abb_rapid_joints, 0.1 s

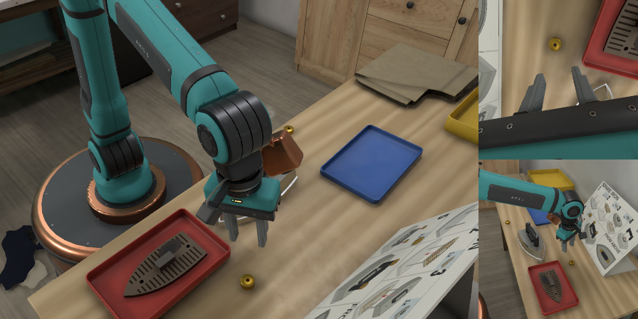R joints 8 4 102 2 68 -125, 709 -83 101, 11 2 -99, -89 -45 -11, 41. Camera 1005 -390 668, -53 51 -68, 70 71 -1
MoveAbsJ [8.0,4.0,101.6,2.1,68.2,-125.2], vmax, fine, tool0;
g_MoveTo 40.5;

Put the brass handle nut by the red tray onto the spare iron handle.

MoveAbsJ [8.9,8.8,99.9,0.1,70.4,-129.6], vmax, fine, tool0;
